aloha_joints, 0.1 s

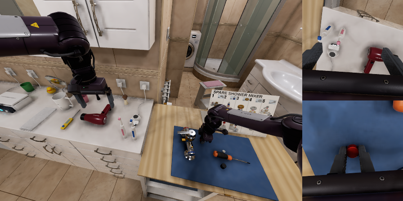R joints 81 44 -118 69 -55 5 42, 527 -348 24, 0 0 -100, -97 24 0, 22. L joints 144 35 -133 101 -76 39 144, 486 225 401, 0 0 -100, 0 100 0, 110. Torso joints 832. Base. Camera 141 -1 731, 75 0 -66, 0 -100 0
[2.510, 0.616, -2.321, 1.759, -1.329, 0.687, 2.511, 1.00, 1.413, 0.767, -2.058, 1.198, -0.965, 0.095, 0.729, 0.20, 0.832, 0.000, 0.000, 0.000]

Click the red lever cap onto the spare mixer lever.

[2.510, 0.616, -2.321, 1.759, -1.329, 0.687, 2.511, 1.00, 1.420, 0.773, -2.055, 1.209, -0.973, 0.092, 0.731, 0.00, 0.832, 0.000, 0.000, 0.000]
